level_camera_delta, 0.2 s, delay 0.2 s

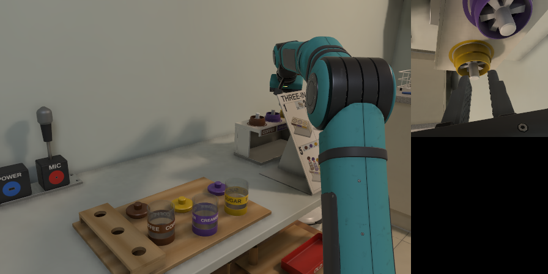R 309 242 1201, 18 81 56, -95 0 30, 22. Camera 1249, 1 31 95, 100 -2 0

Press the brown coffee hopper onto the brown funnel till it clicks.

R421473416499486501553
